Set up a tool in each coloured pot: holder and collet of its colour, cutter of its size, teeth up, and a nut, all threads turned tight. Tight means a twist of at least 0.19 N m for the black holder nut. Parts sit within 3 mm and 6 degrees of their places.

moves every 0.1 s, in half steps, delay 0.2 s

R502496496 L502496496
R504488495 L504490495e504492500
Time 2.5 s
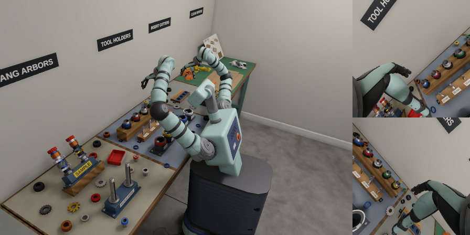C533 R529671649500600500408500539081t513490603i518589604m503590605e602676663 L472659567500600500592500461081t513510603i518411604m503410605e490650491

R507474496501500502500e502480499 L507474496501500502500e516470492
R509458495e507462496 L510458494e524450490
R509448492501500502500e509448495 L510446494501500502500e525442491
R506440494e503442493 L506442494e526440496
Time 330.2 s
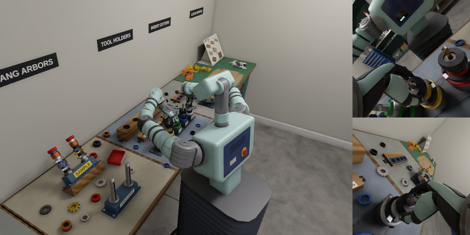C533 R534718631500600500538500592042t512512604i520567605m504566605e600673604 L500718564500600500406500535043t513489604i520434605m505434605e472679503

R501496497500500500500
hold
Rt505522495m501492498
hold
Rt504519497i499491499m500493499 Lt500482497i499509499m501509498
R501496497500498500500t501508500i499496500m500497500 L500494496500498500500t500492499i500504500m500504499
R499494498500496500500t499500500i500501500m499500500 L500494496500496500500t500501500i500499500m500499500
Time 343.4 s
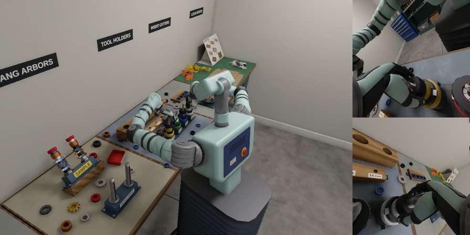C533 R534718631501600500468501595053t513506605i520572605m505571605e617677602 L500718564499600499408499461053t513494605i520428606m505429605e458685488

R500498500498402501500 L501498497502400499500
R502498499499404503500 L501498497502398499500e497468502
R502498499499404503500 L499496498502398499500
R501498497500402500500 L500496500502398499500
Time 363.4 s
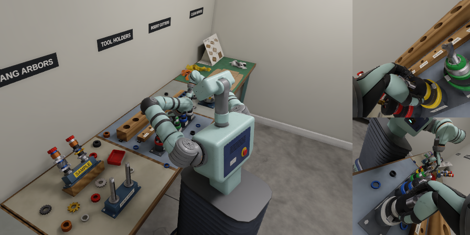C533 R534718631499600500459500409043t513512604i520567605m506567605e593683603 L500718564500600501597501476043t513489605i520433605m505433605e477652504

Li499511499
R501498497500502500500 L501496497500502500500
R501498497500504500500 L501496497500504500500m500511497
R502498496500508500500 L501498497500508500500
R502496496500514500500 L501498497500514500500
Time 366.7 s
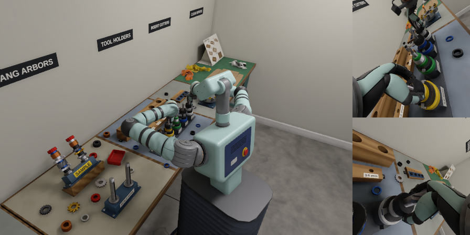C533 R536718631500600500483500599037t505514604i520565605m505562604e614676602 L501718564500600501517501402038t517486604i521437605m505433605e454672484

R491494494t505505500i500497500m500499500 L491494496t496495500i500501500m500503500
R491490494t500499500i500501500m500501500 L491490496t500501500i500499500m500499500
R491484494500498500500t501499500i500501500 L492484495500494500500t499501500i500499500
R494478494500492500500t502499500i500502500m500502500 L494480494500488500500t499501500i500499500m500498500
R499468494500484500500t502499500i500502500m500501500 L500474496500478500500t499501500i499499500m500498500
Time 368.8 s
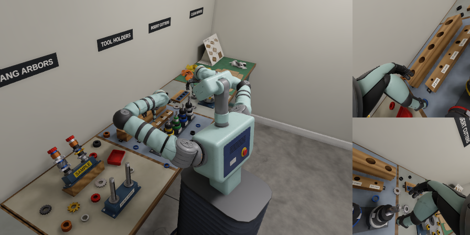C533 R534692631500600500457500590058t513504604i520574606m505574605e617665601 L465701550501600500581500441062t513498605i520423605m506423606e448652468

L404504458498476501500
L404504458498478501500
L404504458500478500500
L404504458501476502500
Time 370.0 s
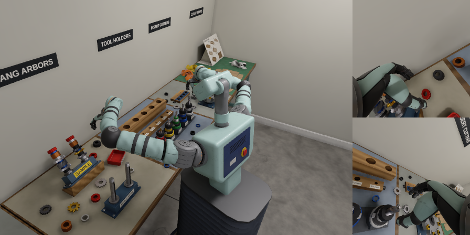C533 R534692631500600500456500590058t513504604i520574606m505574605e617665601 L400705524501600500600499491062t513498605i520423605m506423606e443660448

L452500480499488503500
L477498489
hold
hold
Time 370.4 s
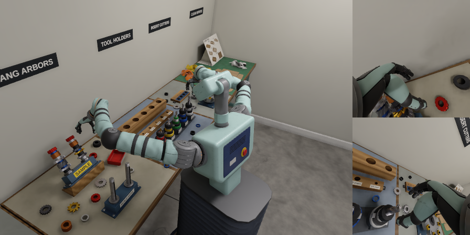C533 R534692631500600500456500590058t513504604i520574606m505574605e617665601 L386707518500600500600500503062t513498605i520423605m506423606e443662450

hold
hold
hold
hold
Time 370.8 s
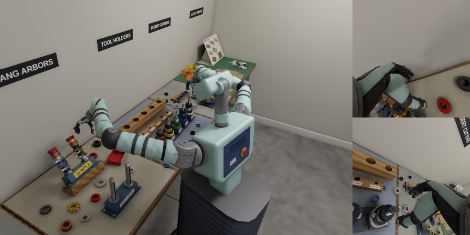C533 R534692631500600500456500590058t513504604i520574606m505574605e617665601 L386706518500600500600500503062t513498605i520423605m506423606e443662450

R502498499 L503496501
hold
R502498499
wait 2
B500499500
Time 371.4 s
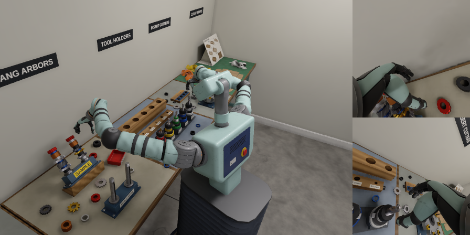C533 R534692631500600500456500590058t513504604i520574606m505574605e617665601 L386706518500600500600500503062t513498605i520423605m506423606e443662450

B502491501
L503496498 B506476502
R506502506 B510462503
B512456503
B512456502
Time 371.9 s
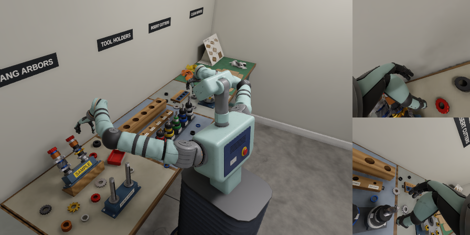C533 R536691635501600501456499590058t513504604i520574606m505574605e621666610 L389707522500600501600500504062t513498605i520423605m506423606e448662458

B510465502
B506480502
hold
hold
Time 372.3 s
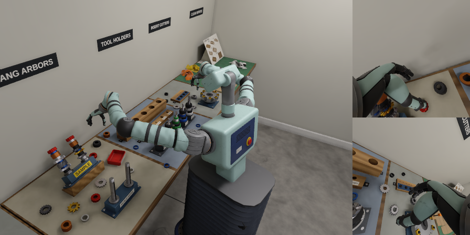C533 R545693655500600499455501590058t513504604i520574606m505574605e627665624 L399706540499600499600501504062t513498605i520423605m506423606e455662471

hold
hold
hold
hold
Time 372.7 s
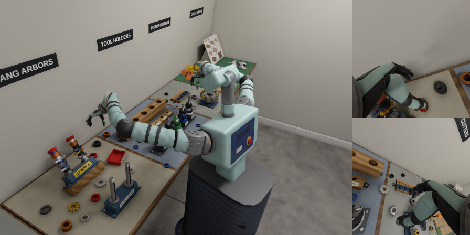C533 R543691651501600501455500589058t513504604i520574606m505574605e627665624 L397707537500600501600500504062t513498605i520423605m506423606e455662471

hold
hold
hold
hold
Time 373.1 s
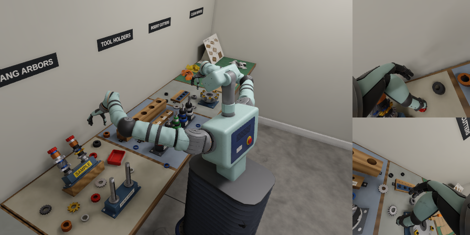C533 R544692653500600500455500589058t513504604i520574606m505574605e627665624 L398706539500600500600500504062t513498605i520423605m506423606e455662471

L497520502
L490548506
L484570508
L479582508
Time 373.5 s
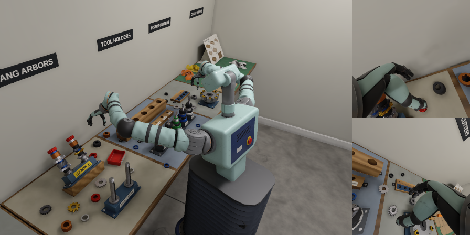C533 R544692653500600500455500589058t513504604i520574606m505574605e627665624 L397708538500600500600500504062t513498605i520423605m506423606e455663471

L477586509
L480580510
L487562506
L492540502501498502500
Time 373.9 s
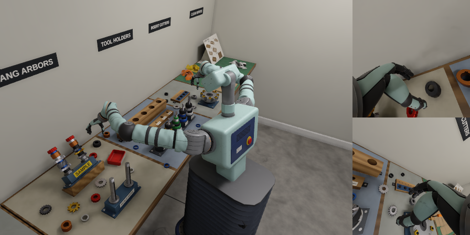C533 R544692653500600500455500589058t513504604i520574606m505574605e627665624 L392728541500600500600500504062t513498605i520423605m506423606e455675479

L496518500
L500502500
hold
hold
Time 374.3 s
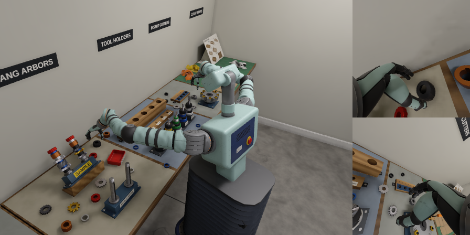C533 R544692653500600500455500589058t513504604i520574606m505574605e627665624 L390737542500600500600500505062t513498605i520423605m506423606e456679482

hold
L503520501
L504542502
L504544502
L502534499
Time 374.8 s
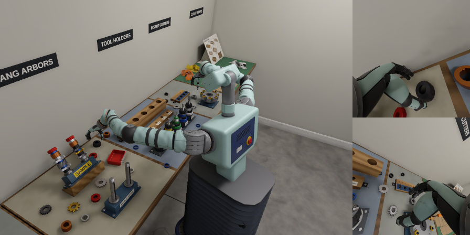C533 R544692653500600500455500589058t513504604i520574606m505574605e627665624 L390740543500600500600500505062t513498605i520423605m506423606e457682484

L503518498
hold
hold
L502496496
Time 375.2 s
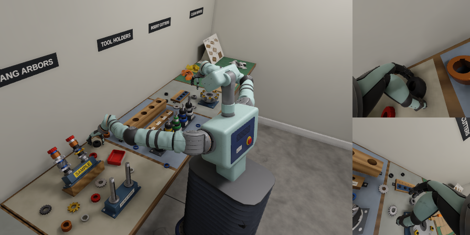C533 R544692653500600500455500589058t513504604i520574606m505574605e627665624 L390747543500600500600500505062t513498605i520423605m506423606e458684485

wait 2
Lt500498500i500503500m500503500
Lt500495500i500505500m500505500
hold
Lt500496500i500505500m500505500
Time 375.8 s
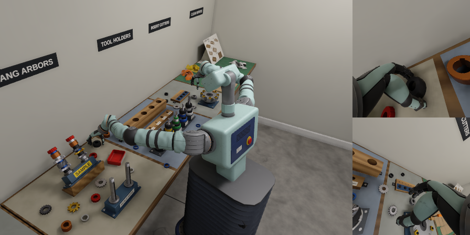C533 R544692653500600500455500589058t513504604i520574606m505574605e627665624 L390747543500600500600500505058t513497605i520426605m506426606e457684485

Lt500496500i500505500m500505500
Lt500496500i500505500m500505500
Lt500496500i500505500m500506500
Lt500496500i500505500m500506500
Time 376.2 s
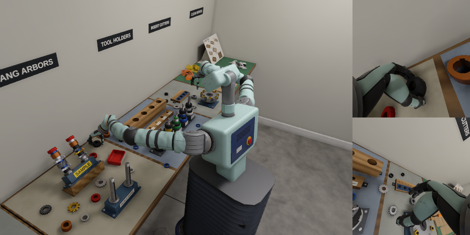C533 R544692653500600500455500589058t513504604i520574606m505574605e627665624 L390747543500600500600500505049t513492605i520431605m506431606e457684485

Lt499500500i499500500m500501499
Lt500492500i499503500m500503499
Lt501483498i499506499m499507498
Lt502478496i499510498m499510497
hold
Lt501479496i499511498m500512497
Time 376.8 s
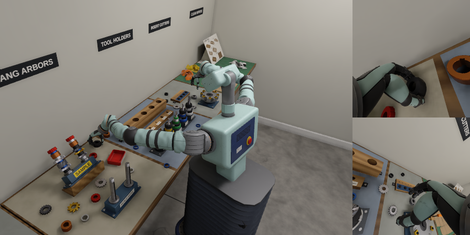C533 R544692653500600500455500589058t513504604i520574606m505574605e627665624 L390747543500600500600500505043t513489605i520434605m505434605e457684485

L503494498
L503482498
L503464498500502500500
L513440502500506500500e493464488
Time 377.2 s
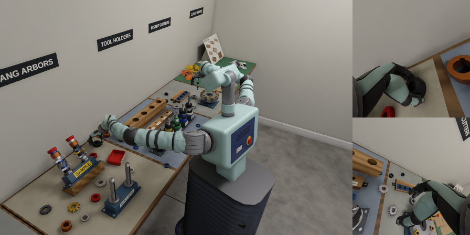C533 R544692653500600500455500589058t513504604i520574606m505574605e627665624 L390747543500600500600500505042t513489605i520434605m505434605e457684485

L526422505500508500500
L551422513500512500500
L576430524500514500500
L591442529499514498500
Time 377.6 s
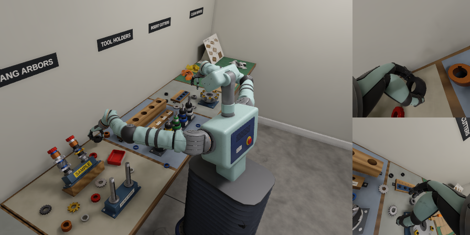C533 R544692653500600500455500589058t513504604i520574606m505574605e627665624 L394733544499600500600501500042t513489605i520434605m505434605e455675479

L596456530499516498500
L598464533499516498500
L600466532501516497500
L601468534501516497500e505474516
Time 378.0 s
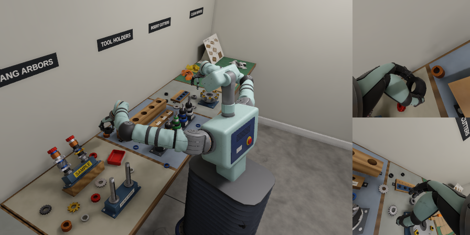C533 R544692653500600500455500589058t513504604i520574606m505574605e627665624 L413723551499600500599501489042t513489605i520434605m505434605e454668475

L601470534499514498500
L601468534500514500500
L601468534500516500500
L601468534499516498500
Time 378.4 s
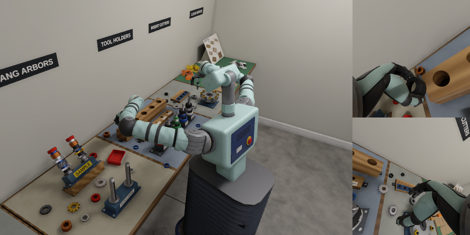C533 R544692653500600500455500589058t513504604i520574606m505574605e627665624 L432717558500600500598500479042t513489605i520434605m505434605e455664477

L600468532499514498500t500479496
L600468532499516498500
L603468533499516498500
L600468532502514499500
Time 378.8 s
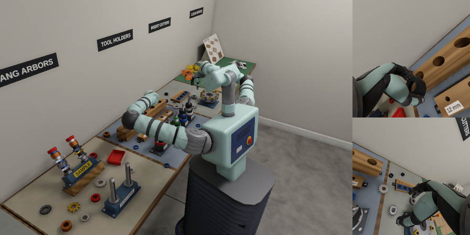C533 R544692653500600500455500589058t513504604i520574606m505574605e627665624 L457710567499600500594501466042t513489605i520434605m505434605e459657488

L597468532502514499500
L599468531499516498500
L600468532499516498500
L598468533502516499500
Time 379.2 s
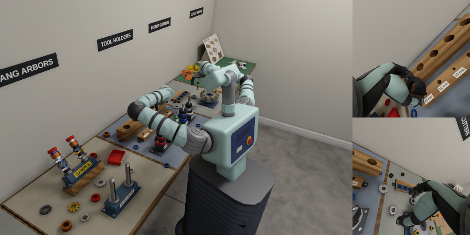C533 R544692653500600500455500589058t513504604i520574606m505574605e627665624 L476704574499600500590501457042t512489605i520434605m505434605e463653496

L596470530502516499500
L592476528500514500500
L584488526500512500500
L558506518502510499500
